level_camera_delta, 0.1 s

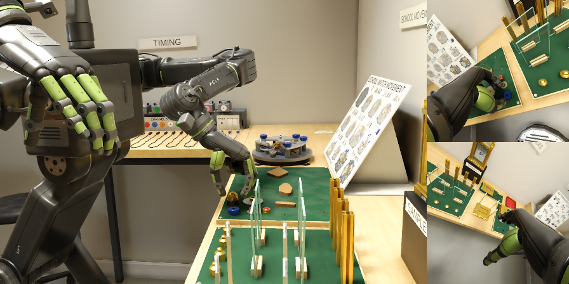R -178 91 470, 0 100 0, 93 0 -36, 96, tips 15 -12 123, 21 106 124, 4 106 125, -13 107 122, -28 104 102. L 28 289 822, 0 100 1, -100 0 0, 29, tips 16 -25 124, 24 -69 126, 7 -69 125, -10 -40 66, -21 -39 59. Base. Camera 344, -1 21 98, 100 5 0

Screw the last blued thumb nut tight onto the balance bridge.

R500499501 L499511497499500500501t500500500i500500500m500500500r500500500l500500500 B500500500
